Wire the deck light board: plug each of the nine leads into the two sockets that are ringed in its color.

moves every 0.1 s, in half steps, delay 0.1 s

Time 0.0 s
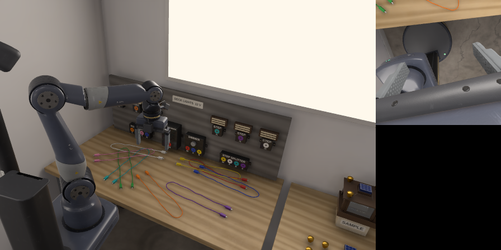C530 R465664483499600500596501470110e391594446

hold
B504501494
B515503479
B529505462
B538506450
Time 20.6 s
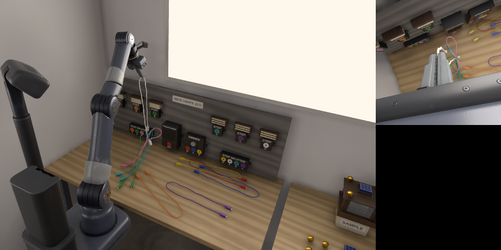C530 R442633598526588539583500444002e414634512

hold
hold
hold
hold
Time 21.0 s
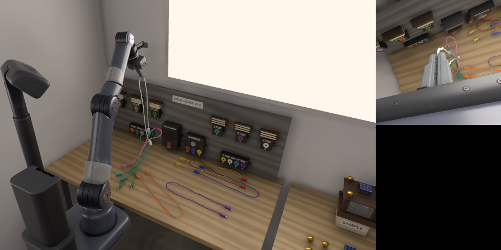C530 R442633598526588539583500444002e414634512

hold
hold
hold
hold
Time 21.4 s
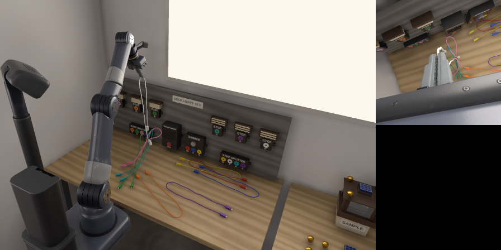C530 R442633598526588539583500444002e414634512

hold
hold
hold
hold
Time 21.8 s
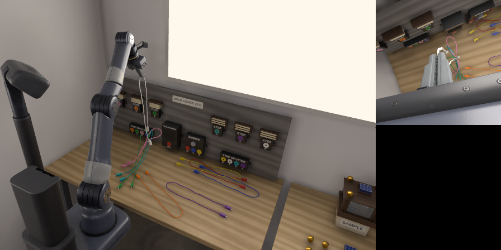C530 R442633598526588539583500444002e414634512

hold
hold
hold
hold
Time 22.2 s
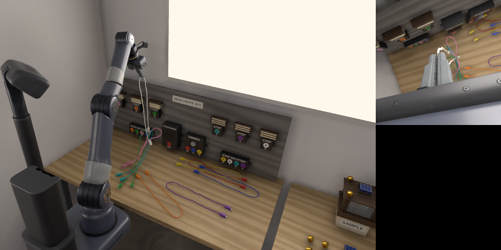C530 R442633598526588539583500444002e414634512

hold
hold
hold
hold
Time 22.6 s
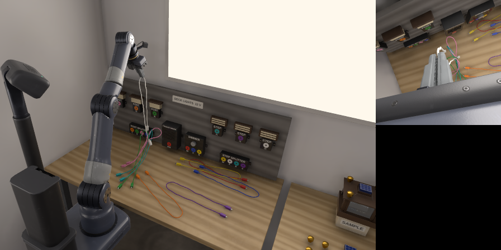C530 R442633598526588539583500444002e414634512

hold
hold
hold
hold
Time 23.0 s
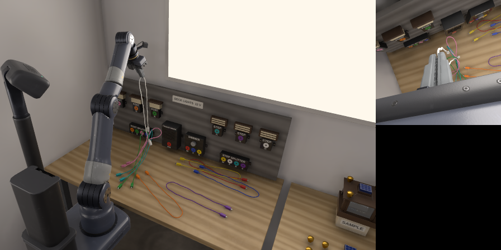C530 R442633598526588539583500444002e414634512

hold
hold
hold
hold
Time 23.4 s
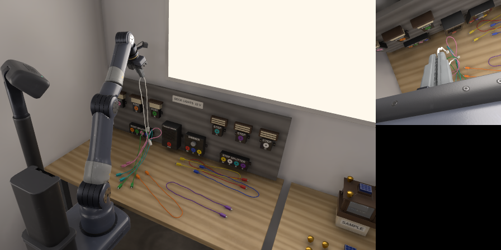C530 R442633598526588539583500444002e414634512

hold
hold
hold
hold
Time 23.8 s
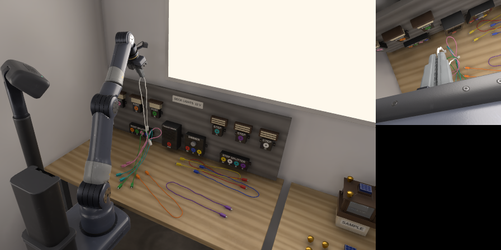C530 R442633598526588539583500444002e414634512

hold
hold
hold
hold
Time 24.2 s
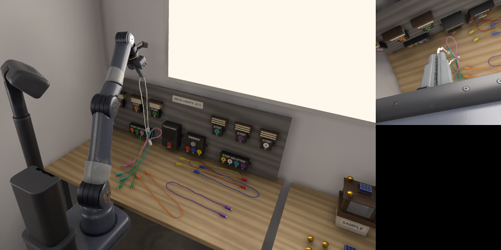C530 R442633598526588539583500444002e414634512

hold
hold
hold
hold
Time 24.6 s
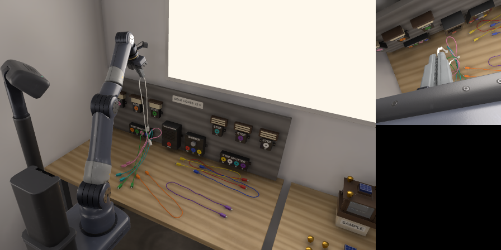C530 R442633598526588539583500444002e414634512

hold
hold
hold
hold
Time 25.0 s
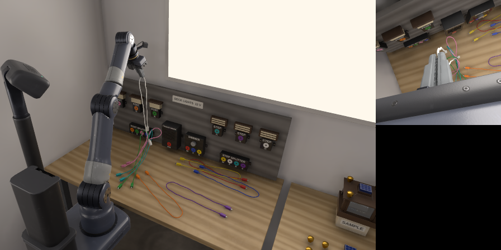C530 R442633598526588539583500444002e414634512

hold
hold
hold
hold
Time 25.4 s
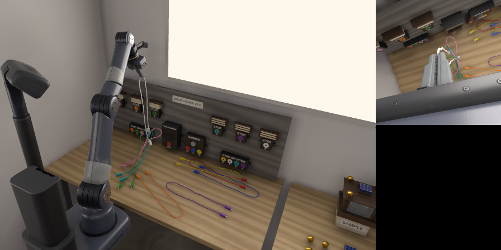C530 R442633598526588539583500444002e414634512

hold
hold
hold
hold
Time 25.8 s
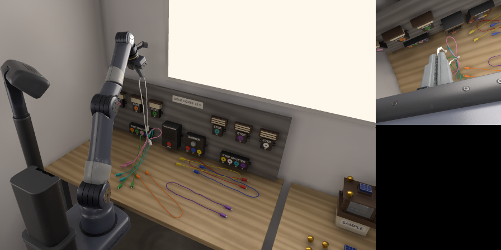C530 R442633598526588539583500444002e414634512

hold
hold
hold
R499530496
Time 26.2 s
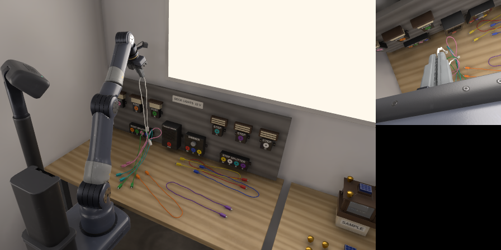C530 R442633598526588539583500444002e414634512

R499562494
R496574489
R496596489
R496622489
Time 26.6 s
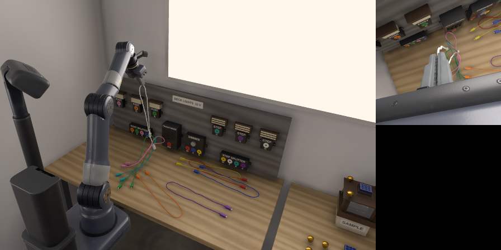C530 R441650597526588539583500444002e411628497

R494568490
R492472492
R493414496
R493404496
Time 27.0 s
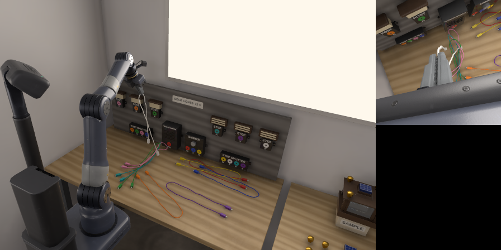C530 R440650596526588539583501444002e411627495

R492404498
R494416499
R498484498
R500556498
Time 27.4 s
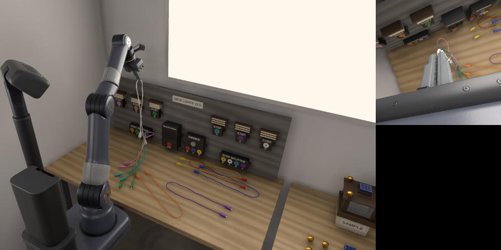C530 R439636596526588539583500444002e412630504

R501588496
R501594496
R500594498
R500568498
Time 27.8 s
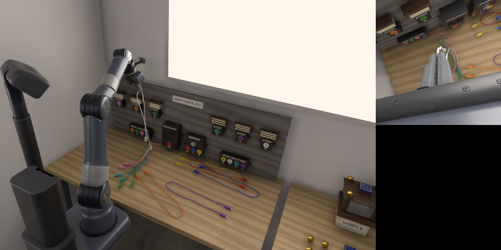C530 R439657596526588539583500444002e410627493

R497496497
R493426496
R493400496
R495400497
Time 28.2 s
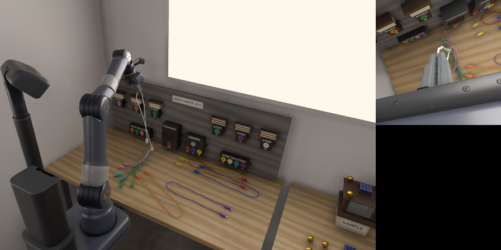C530 R437647596526588539583501444002e410628496

R495402497
R495460497
R498540500
R500584498
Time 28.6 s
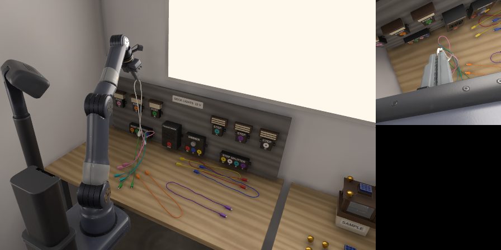C530 R436640596526588539583500444002e411629500

R501596496
R500596498
R500576498
R497502497
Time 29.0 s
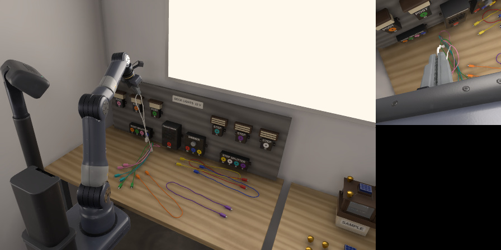C530 R436660596526588539583500444002e409626492

R493430496
R493400496
R495398497
R495398497
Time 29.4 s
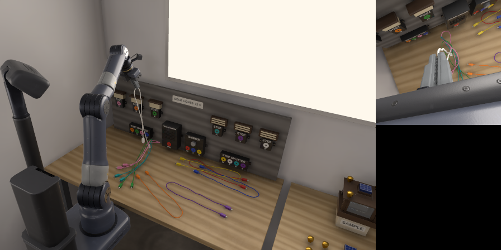C530 R435642596526588539583501444002e410628498

R495430497
hold
R500498498
hold
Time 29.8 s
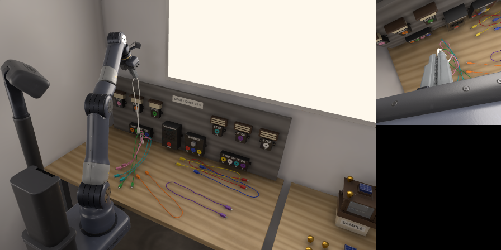C530 R434633596526588539583500444002e410631505

hold
hold
hold
hold
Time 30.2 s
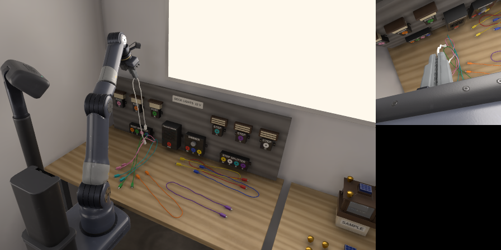C530 R434633596526588539583500444002e410631505

hold
hold
hold
hold
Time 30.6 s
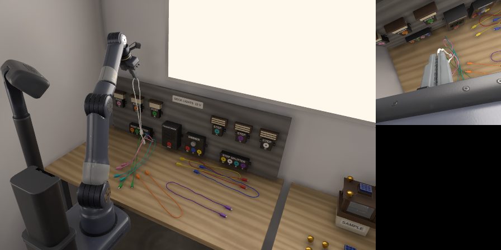C530 R434633596526588539583500444002e410631505

hold
hold
hold
hold
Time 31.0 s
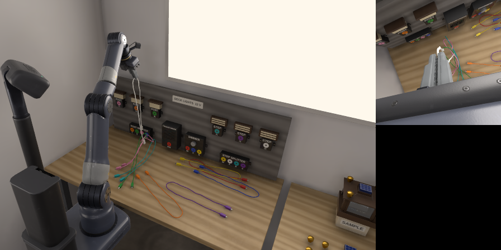C530 R434633596526588539583500444002e410631505

hold
hold
hold
hold
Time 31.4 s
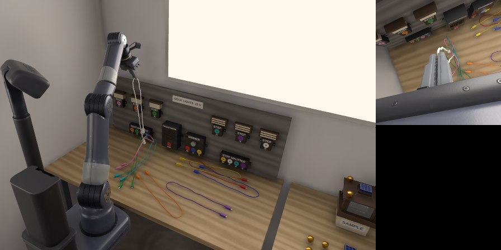C530 R434633596526588539583500444002e410631505

hold
R475498513505494497500
R444496529508486493500
R415496541512480492500
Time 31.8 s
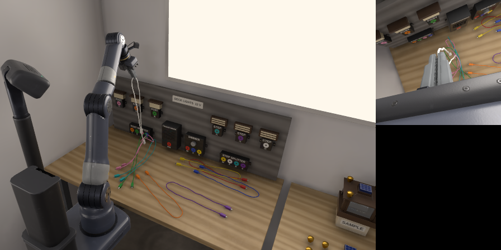C530 R428633599526587543585500448002e408631505

R403494548516478493500
R399494549518476494500
R405496549516476493500
R424494538513482495500
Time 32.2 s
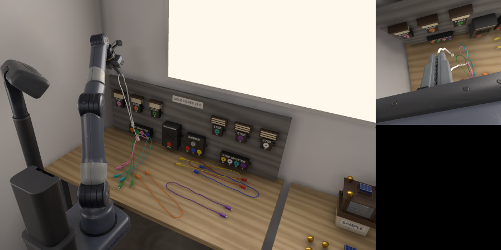C530 R407632610522580556593500464002e402632507

R447496525509488498500
R475496511504492499500
hold
R503498497502500500500
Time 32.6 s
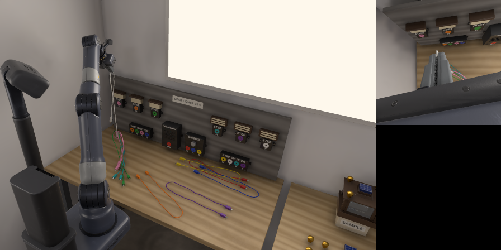C530 R399632614520577561595500470002e399633508

hold
R500498498
hold
hold
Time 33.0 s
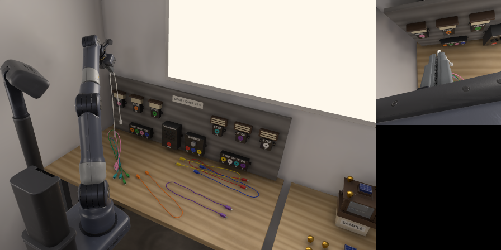C530 R399632614520577561595500469002e399632508

hold
hold
hold
hold
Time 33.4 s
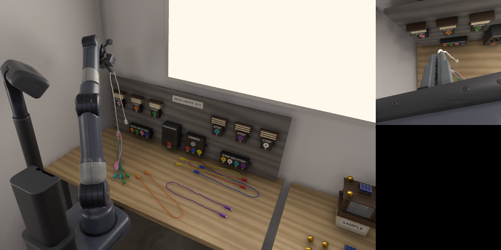C530 R399632614520577561595500469002e399632508

hold
hold
hold
hold
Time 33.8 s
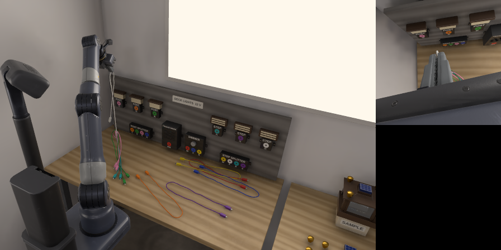C530 R399632614520577561595500469002e399632508

hold
hold
hold
hold
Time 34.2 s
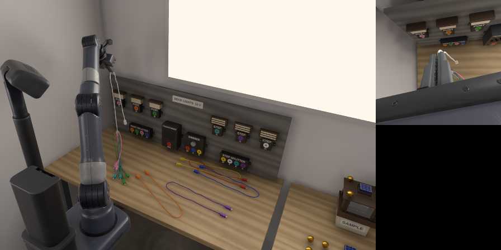C530 R399632614520577561595500469002e399632508

hold
hold
hold
hold
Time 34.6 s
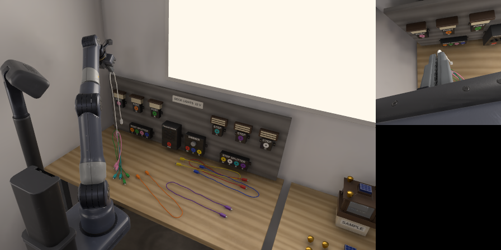C530 R399632614520577561595500469002e399632508

hold
hold
hold
hold
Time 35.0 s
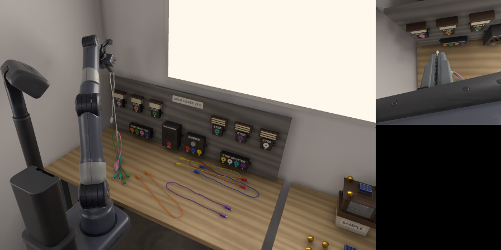C530 R399632614520577561595500469002e399632508

hold
hold
hold
hold
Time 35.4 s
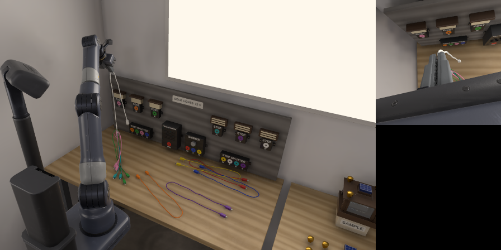C530 R399632614520577561595500469002e399632508

hold
hold
hold
hold
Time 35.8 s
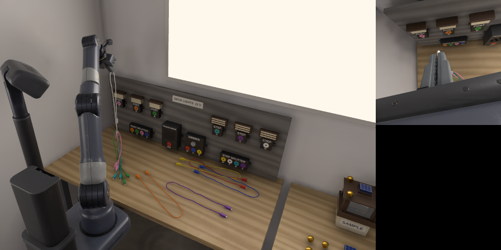C530 R399632614520577561595500469002e399632508

hold
hold
hold
hold
